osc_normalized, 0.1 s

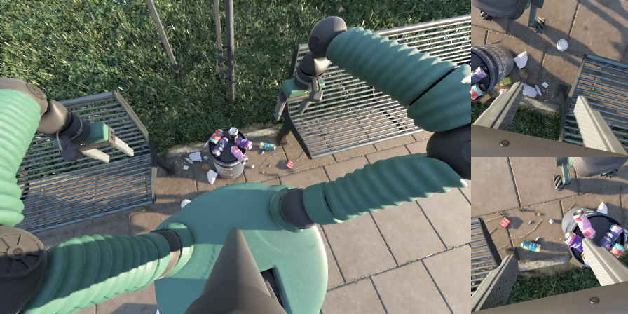R 382 -309 1110, -1 0 -100, 1 100 0, 84. L 384 308 1112, 0 1 -100, 0 100 1, 67. Base. Camera 88 -17 1598, 35 -10 -93, -28 -96 0

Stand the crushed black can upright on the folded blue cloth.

[0.000, 0.000, 0.000, 0.000, 0.000, 0.000, -0.52, 0.000, 0.000, 0.000, 0.000, 0.000, 0.000, -0.22, 0.119, 0.013, 0.000]
